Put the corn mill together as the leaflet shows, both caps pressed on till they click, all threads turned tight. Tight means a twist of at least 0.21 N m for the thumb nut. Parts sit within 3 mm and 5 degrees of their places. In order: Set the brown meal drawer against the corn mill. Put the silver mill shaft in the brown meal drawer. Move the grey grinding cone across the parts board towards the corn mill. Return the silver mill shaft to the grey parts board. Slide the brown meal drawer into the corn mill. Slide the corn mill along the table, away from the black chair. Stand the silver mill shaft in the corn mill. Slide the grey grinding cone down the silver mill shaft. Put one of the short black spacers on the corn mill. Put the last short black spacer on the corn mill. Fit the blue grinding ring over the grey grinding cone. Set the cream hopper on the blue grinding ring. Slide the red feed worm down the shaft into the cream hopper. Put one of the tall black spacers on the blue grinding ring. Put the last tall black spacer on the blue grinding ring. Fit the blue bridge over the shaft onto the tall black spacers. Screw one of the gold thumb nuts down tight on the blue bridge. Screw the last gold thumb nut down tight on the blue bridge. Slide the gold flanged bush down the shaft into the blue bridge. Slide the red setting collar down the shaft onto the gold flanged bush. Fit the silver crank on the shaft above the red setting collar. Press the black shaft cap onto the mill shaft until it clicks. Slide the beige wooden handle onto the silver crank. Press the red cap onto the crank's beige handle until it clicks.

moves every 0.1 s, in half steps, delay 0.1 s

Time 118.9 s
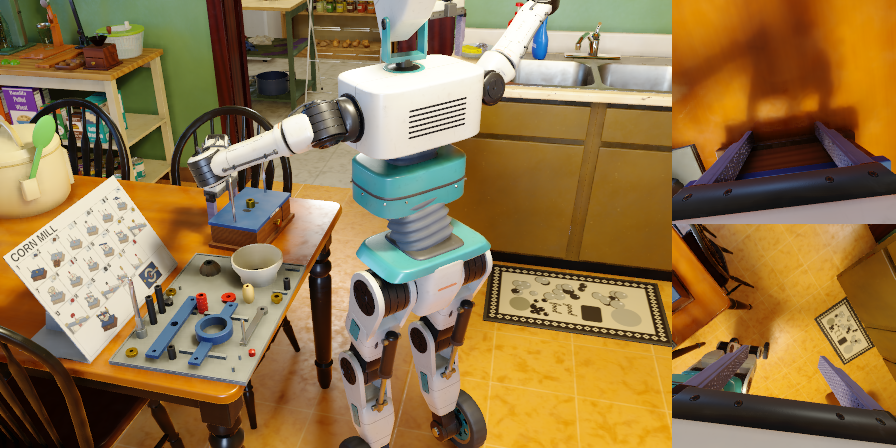C529 R576632741500600500586500551128e637581700 L407741682498600501534500594111e418659608

L587508481495490482500
L587508481494492484500
L586508483494494484500
L582508483494494484500
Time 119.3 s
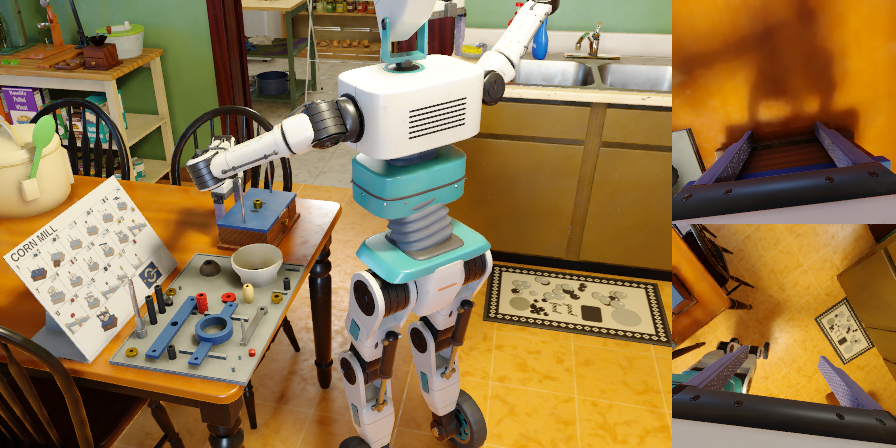C529 R576632741500600500586500551128e637581700 L412742680498600501529500596111e417659605

L565506487
L542504494
L520500498
L506492501
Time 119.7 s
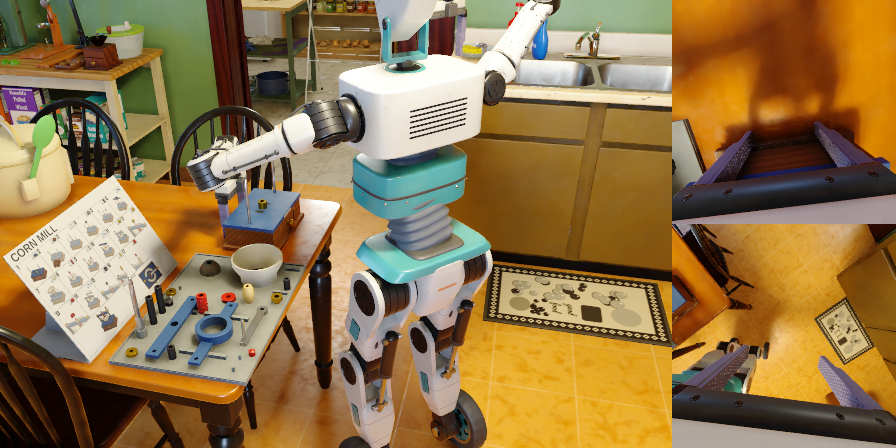C529 R576632741500600500586500551128e637581700 L415742679500600500527500596111e417660605

L503472499
L502450501
L502434501
L497426501
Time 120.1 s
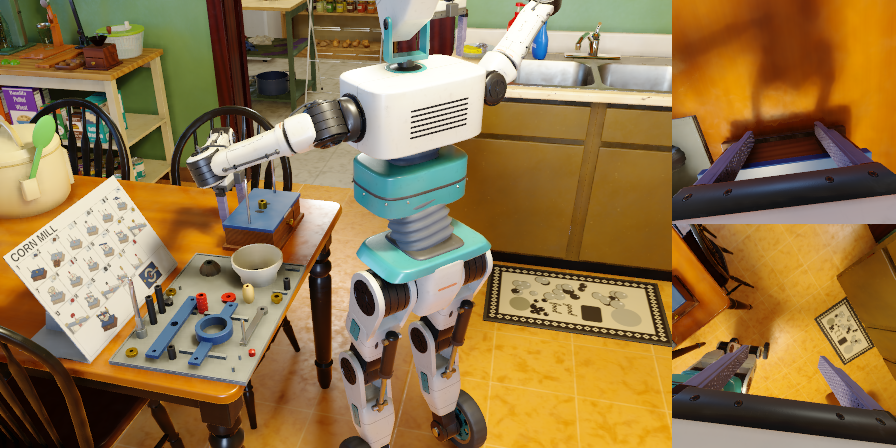C529 R577632741500600500586500551128e638581699 L416734679504600499527500596111e417658605

L496424500
L496428500
L497442501e492474503
L499460502
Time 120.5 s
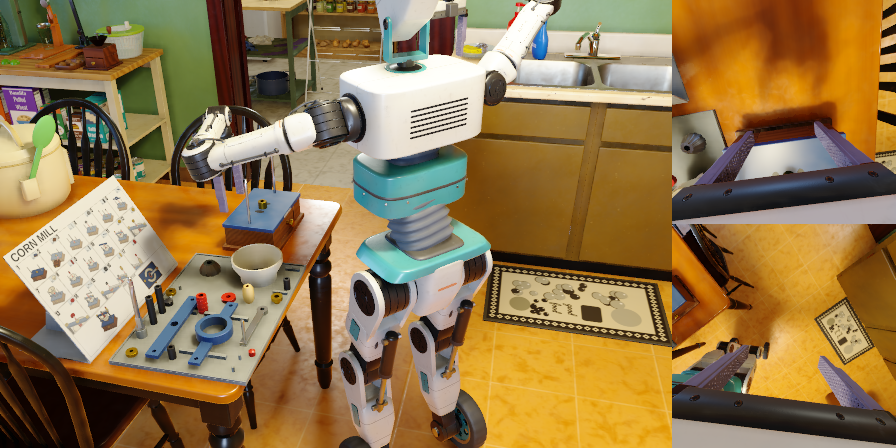C529 R577632741500600500586500551128e637581700 L415718679504600499527500596111e415653605

L500480500
L500494500
hold
hold
L494496478500506500460
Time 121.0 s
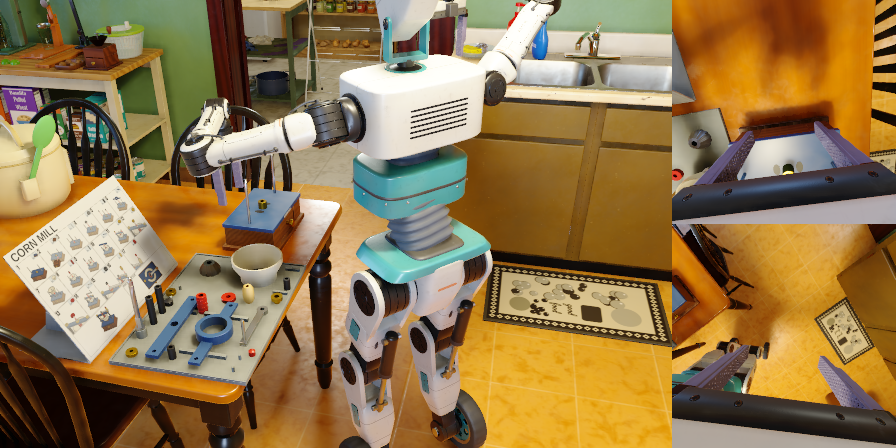C529 R577632741500600500586500551128e637581700 L415714679505600499527500596111e414650605

L486492452500510500460
L477488429500516500460
L473486412500520500500
L471484402500522500460
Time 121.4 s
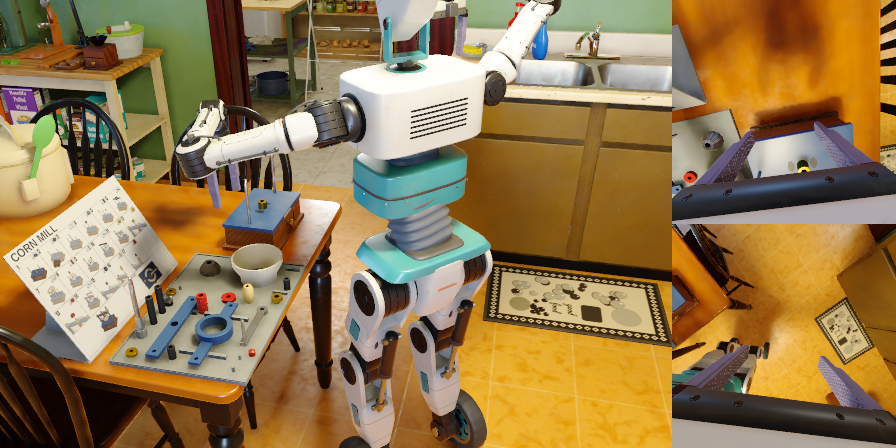C529 R577632741500600500586500551128e637581700 L412713670504600499534500594107e413647596

L470484399500522500460
L470484399500522500466
L470484399500522500500
L470482399500524500500
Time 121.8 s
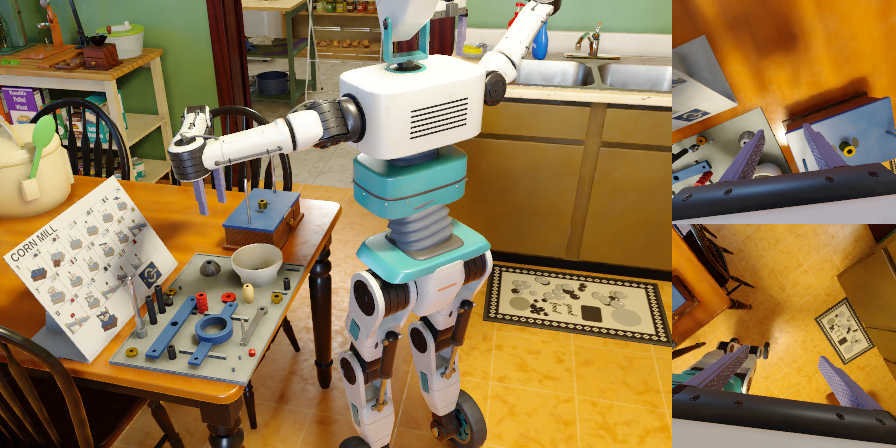C529 R577632741500600500586500551128e637581700 L406709648503600499549499587067e415639575

L470482399500524500500
L470484399500522500500
L470484399500522500500
L468484399500522500500e545450441
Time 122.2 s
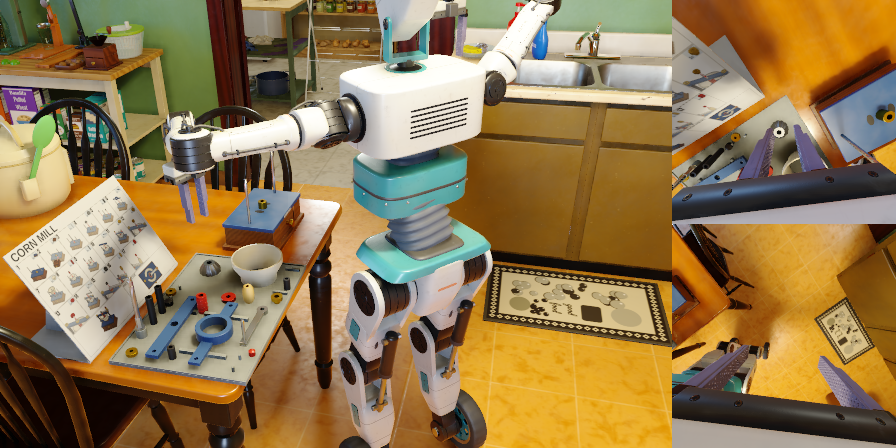C529 R577632741500600500586500551128e637581700 L399705626503600499564499577037e422626557

L468482399499524502500e547458446
L468482399499524502500
L469484401500522500500
L469484401500522500500
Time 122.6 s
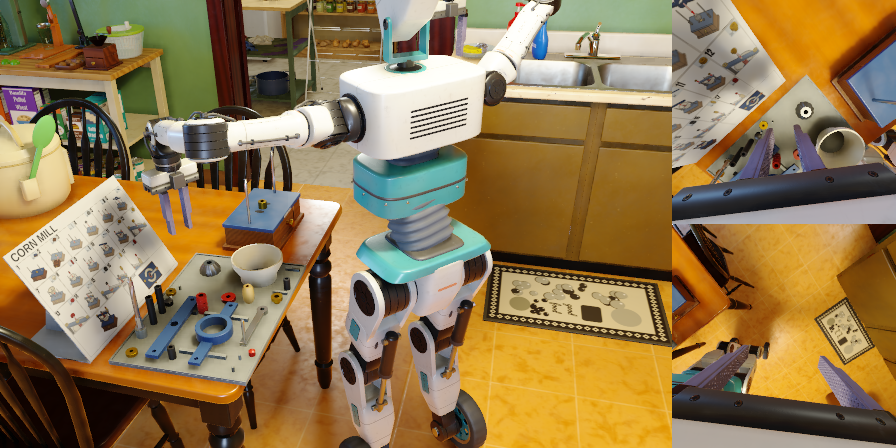C529 R577632741500600500586500551128e637581700 L392702604502600499576499565037e433615545

L470482399499524502500
L470482399499524502500
L470484399500524500500
L470484399500522500500
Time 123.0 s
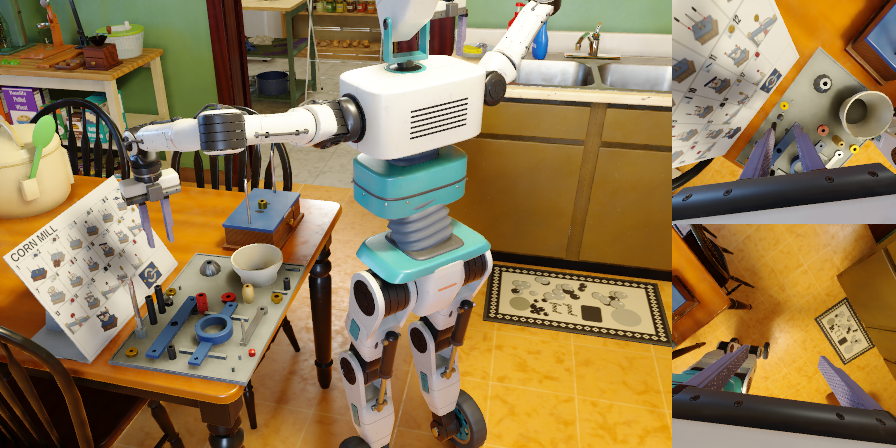C529 R577632741500600500586500551128e637581700 L386698582501600499586499550037e442610538

L469484401501522503500
L470484404501522503500
L473486412499522502500
L478488429497516501500
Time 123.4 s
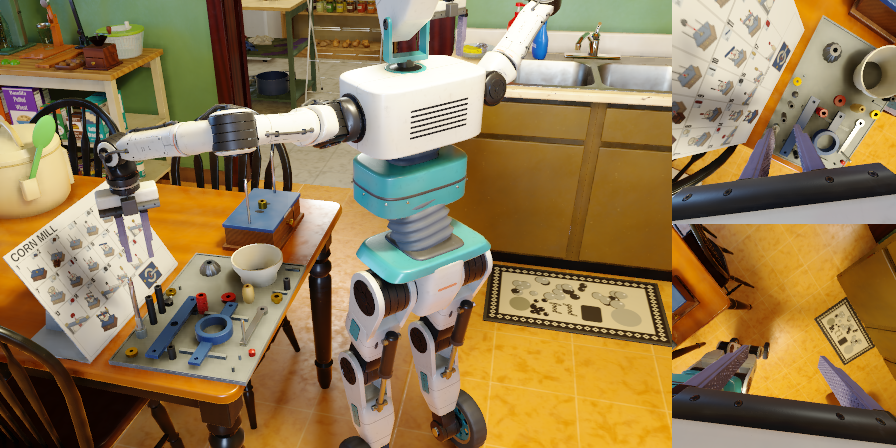C529 R577632741500600500586500551128e637581700 L380694561501600501594499535037e447609535

L485492454497510501500
L493496477500506500500
hold
hold
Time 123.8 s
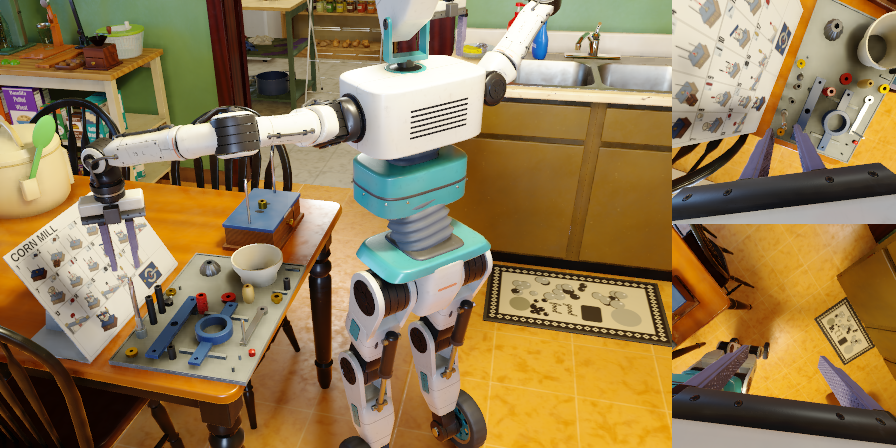C529 R577632741500600500586500551128e637581700 L377693550500600500596500527037e448610534

hold
L502520501497502501500
L504540500497506501500
L504550502
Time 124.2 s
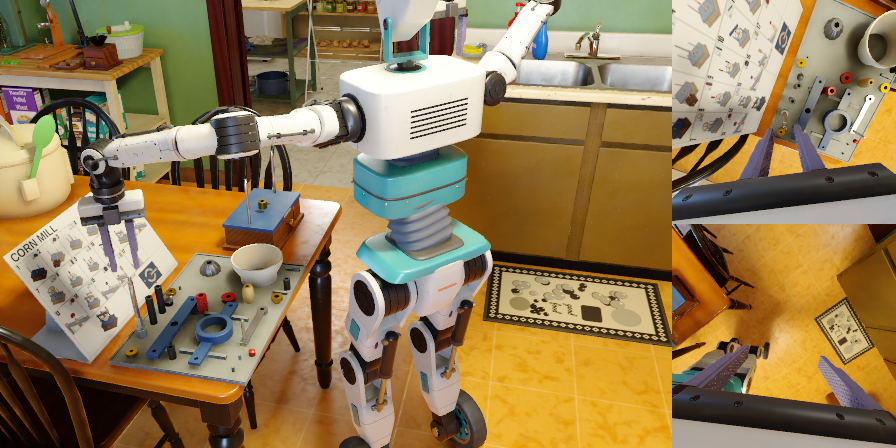C529 R577632741500600500586500551128e637581700 L377694550500600500597500526037e448610534

L502550501
L500550500
L500548500
L500538500
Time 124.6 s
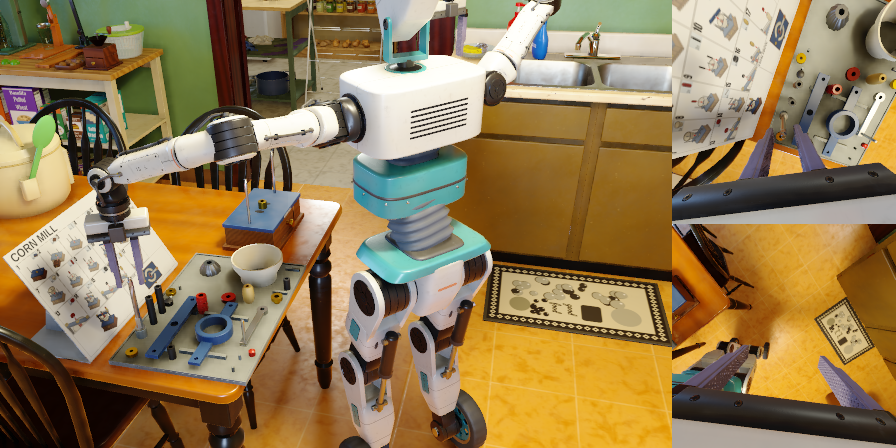C529 R577632741500600500586500551128e637581700 L377705550500600499597500524037e446613534

L500526500
L500512500
hold
hold
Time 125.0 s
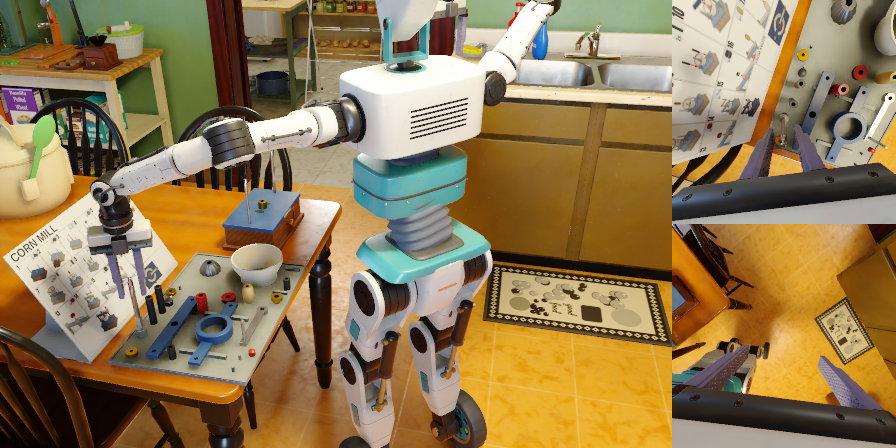C529 R577632741500600500586500551128e637581700 L377711550500600500597500524037e445614535

L500500500500500500464
hold
hold
hold
hold
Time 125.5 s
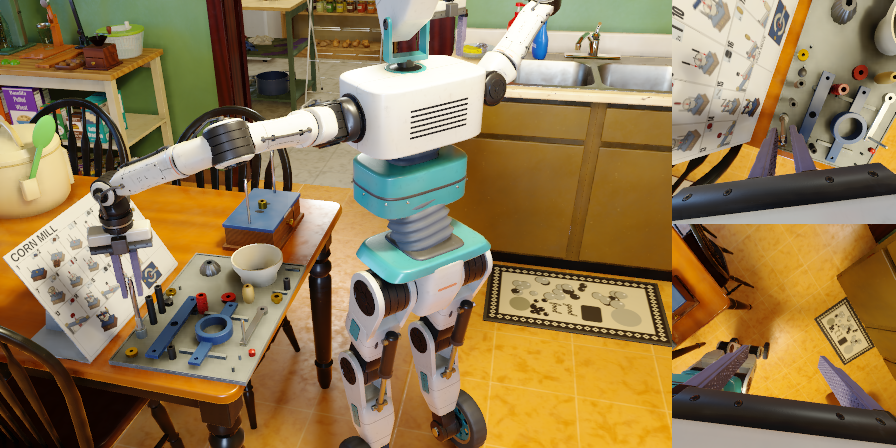C529 R577632741500600500586500551128e637581700 L377711550500600500597500524012e445614535

hold
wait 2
L500476500
L500450500
L503424503
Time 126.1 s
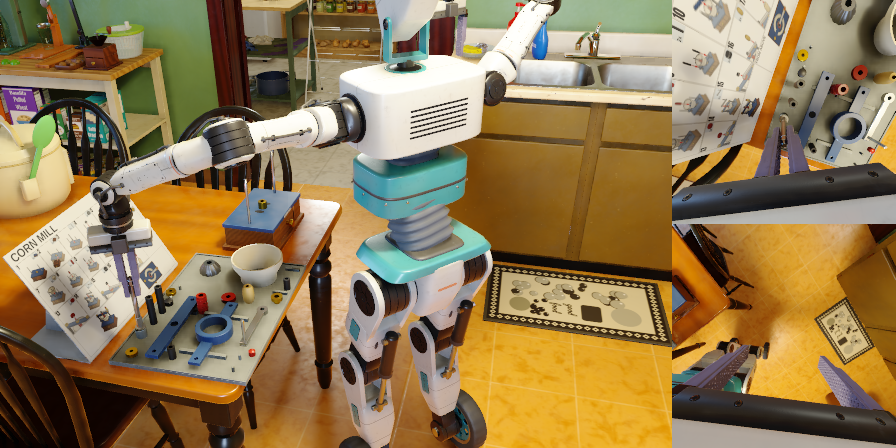C529 R577632741500600500586500551128e637581700 L377710550500600500597500524011e445614535

L507410514502502501500
L515408531500504500500
L525416548500504500500e520480494
L536434568501508498500
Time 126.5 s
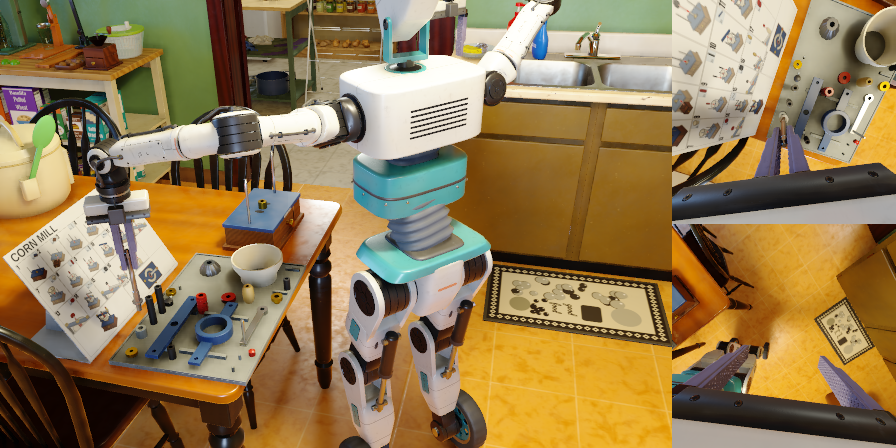C529 R577632741500600500586500551128e637581700 L379691553500600500597501523011e450608533

L543452582501512498500
L544462589501512498500
L546466590503512499500
L548466591503512499500
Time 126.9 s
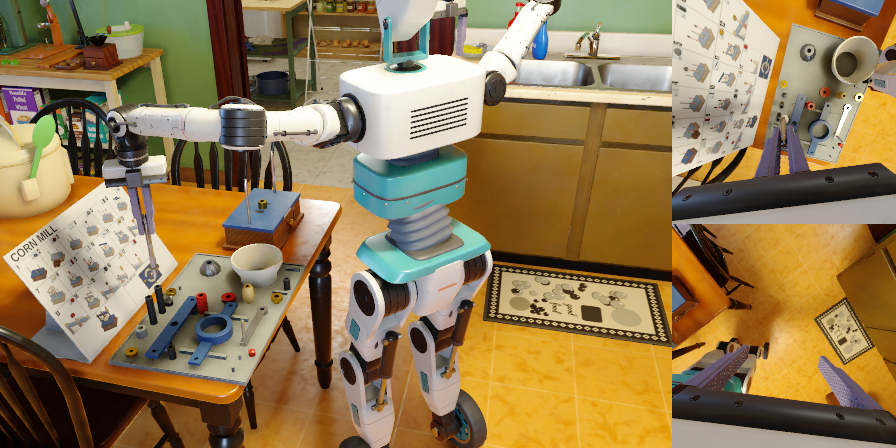C529 R577632741500600500586500551128e637581700 L387680570500600499599500515011e452605533

L548464591501510498500
L547464592501510498500
L545464592503512499500
L546464590502512501500
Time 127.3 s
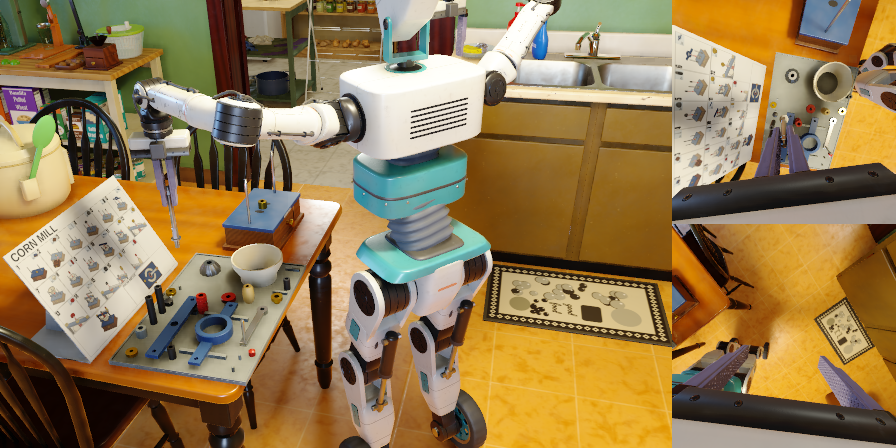C529 R577632741500600500586500551128e637581700 L397672590500600499600500507011e449604536

L548464591501510498500
L548466591501510498500
L544466589501512498500
L539468576501510498500e443520550
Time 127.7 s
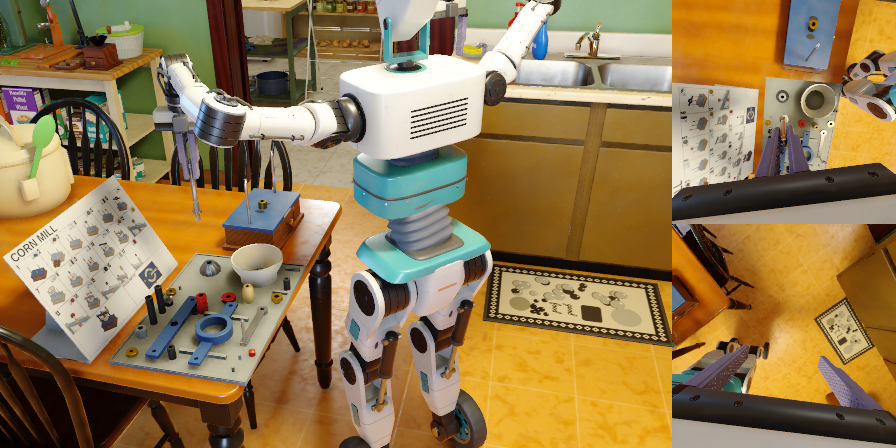C529 R577632741500600500586500551128e637581700 L407664609500600499600500499011e439606542

L533474565503508499500e455514548
L531476559503508499500e462506547
L528478556503506499500e477478542
L527478553502506501500e499438537
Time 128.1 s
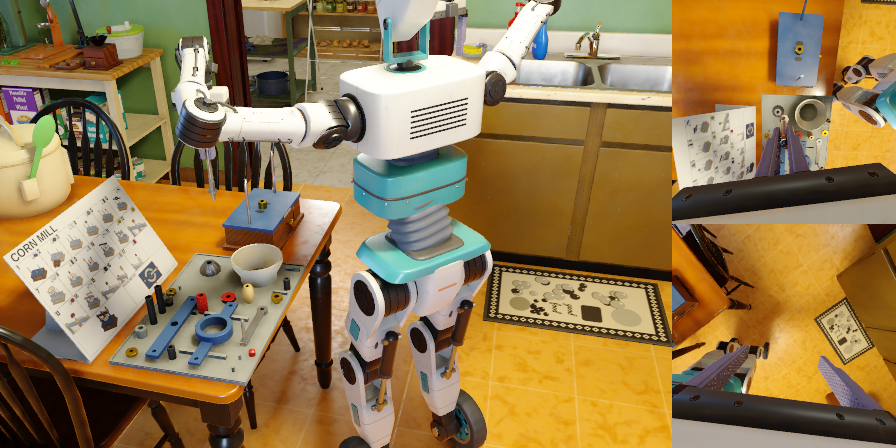C529 R577632741500600500586500551128e637581700 L415658624500600499600500492011e428610553

L526476555502508501500e512418538
L531472564502508501500e513418549
L537470580503510499500
L545482592503512499500e509430580
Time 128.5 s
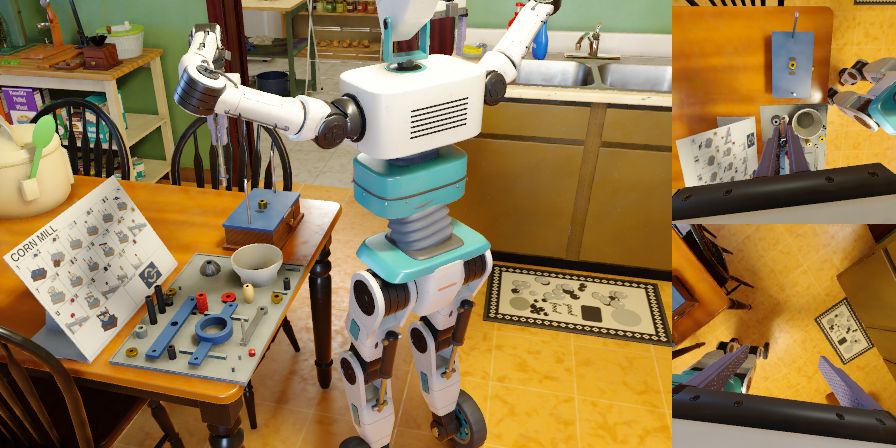C529 R577632741500600500586500551128e637581700 L421653636500600498599500487011e428594563

L547500597502512501500e507442588
L544528589502510501500
L536556577504508500500
L531572564504508500500
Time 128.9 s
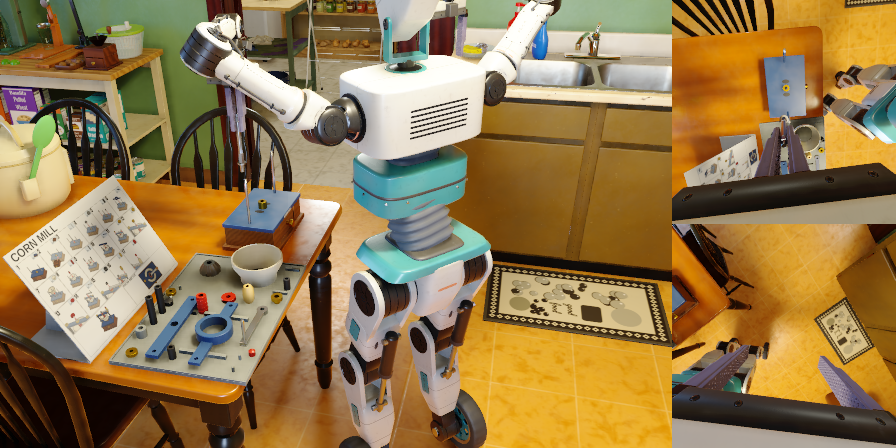C529 R577632741500600500586500551128e637581699 L431654656500600498598500479011e430581582

L527574558503508499500e487506571
L524564550502506501500e484516563
L516548538502504501500e484520546
L507526523e490516524
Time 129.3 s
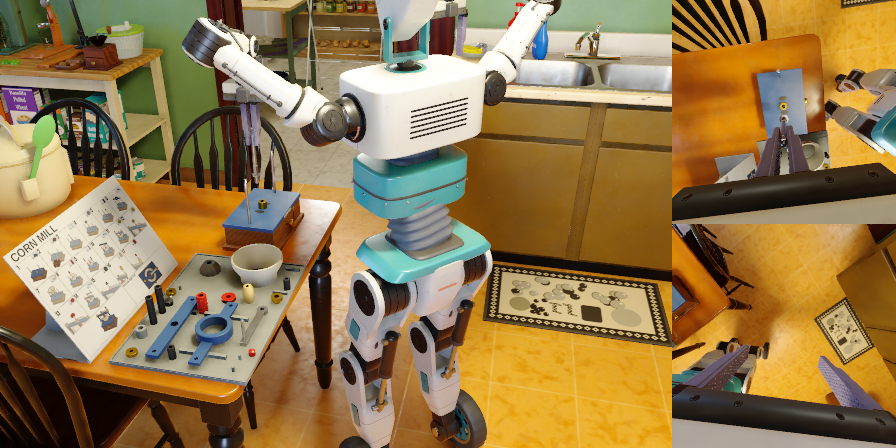C529 R577632741500600500586500551128e637581699 L437670668500600498597500474011e427582598

L502508510502502501500
hold
hold
hold
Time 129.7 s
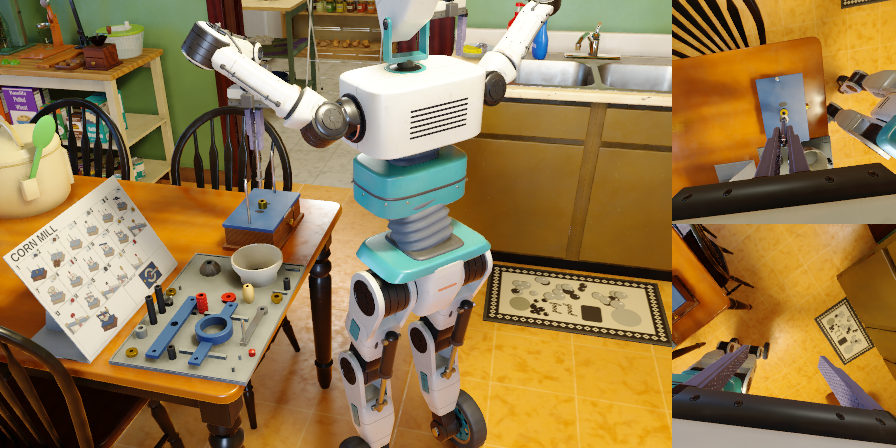C529 R577632741500600500586500551128e637581700 L438674671500600499596500472011e426584601

L498518499501502498500
L498536499501506498500
L500546500
L500544500
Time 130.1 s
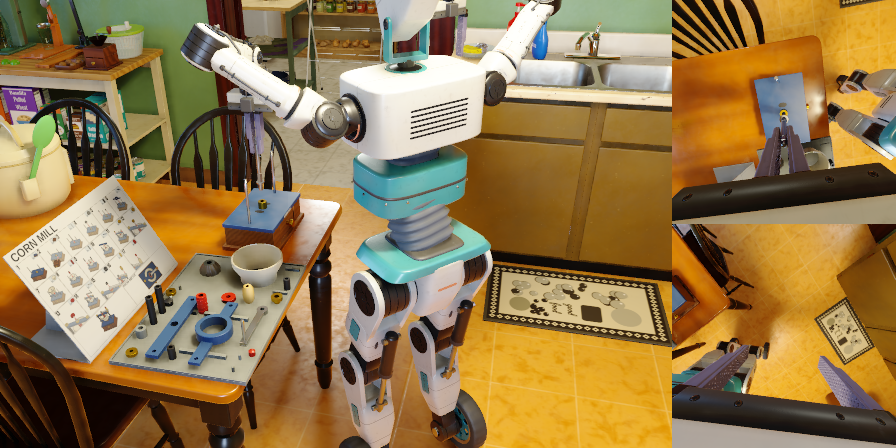C529 R577632741500600500586500551128e637581700 L438677671500600500596499470011e425585602

L501534498
L501522498
L500522500
L500526500
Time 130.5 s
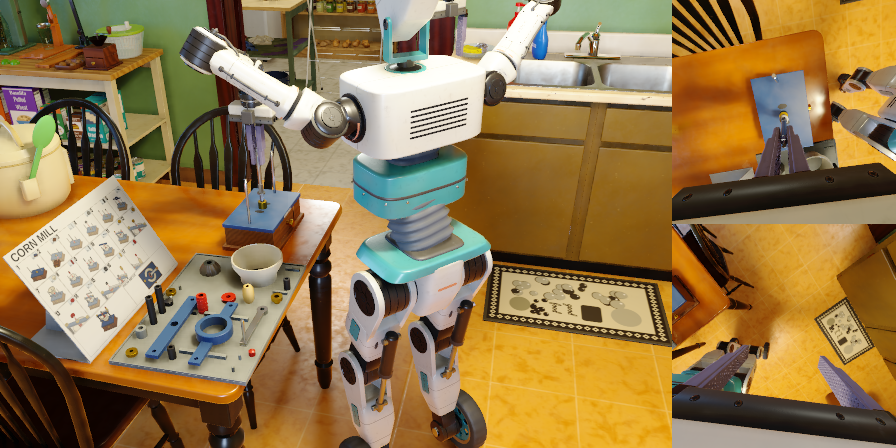C529 R577632741500600500586500551128e637581700 L438685671500600500595500470011e424587604

L500526500
L500518500
L500510500
hold
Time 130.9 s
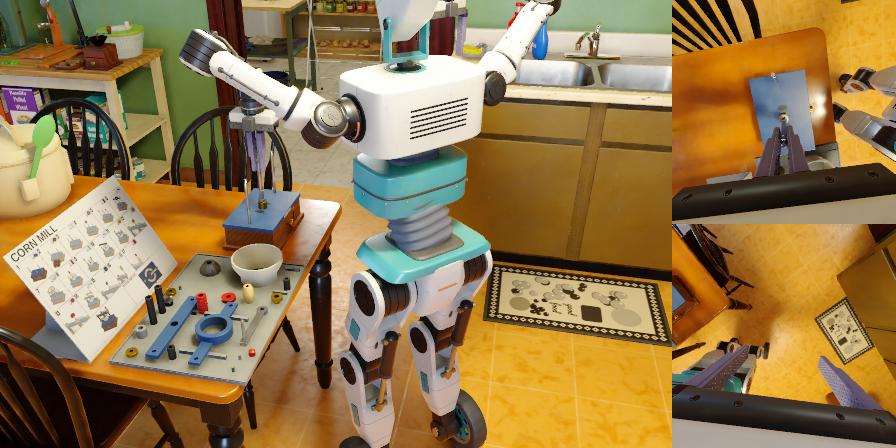C529 R577632741500600500586500551128e637581700 L438690671501600500595499470011e423589606

hold
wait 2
L501500498500500500515
hold
L500500500
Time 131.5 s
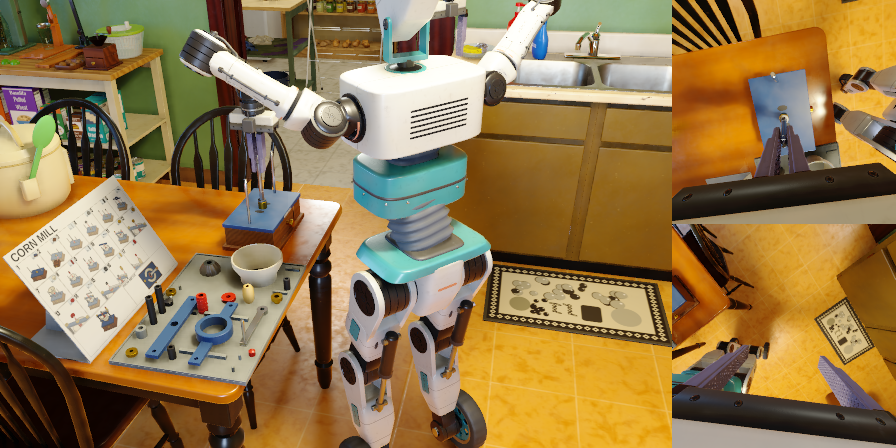C529 R577632741500600500586500551128e637581700 L438691671500600500595500470011e423589606

hold
hold
hold
hold
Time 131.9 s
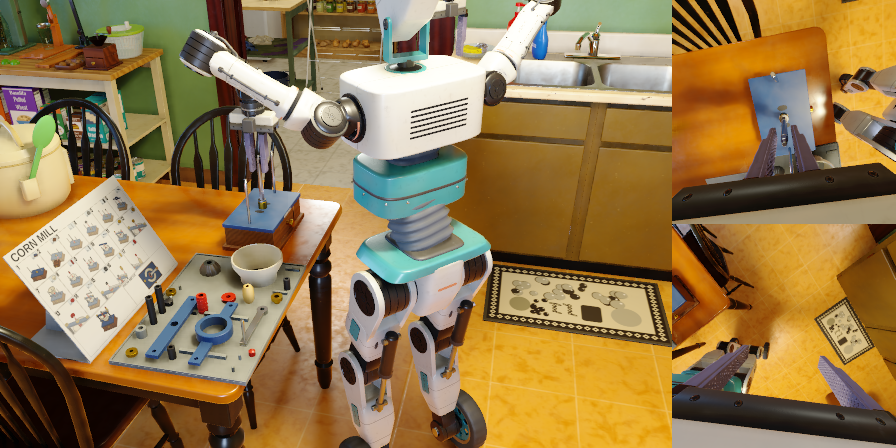C529 R577632741500600500586500551128e637581700 L438691671500600500595500470026e423589606

hold
hold
hold
hold
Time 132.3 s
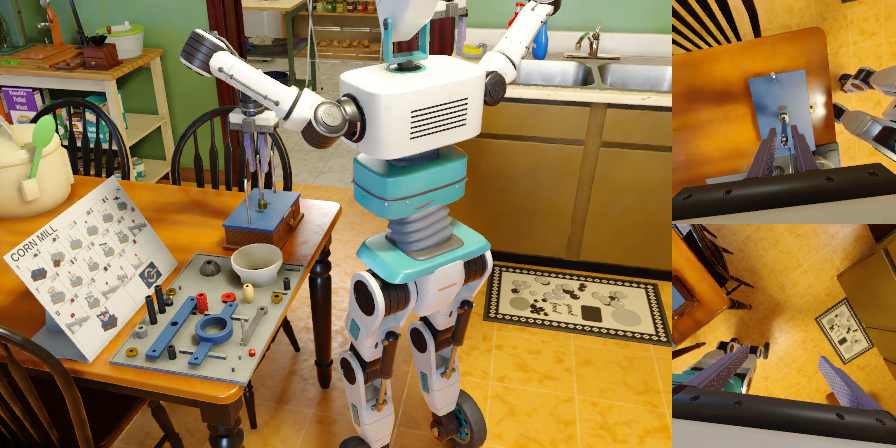C529 R577632741500600500586500551128e637581700 L438691671500600500595499470026e423589606

hold
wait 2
L500476500
L499448497
L496426494
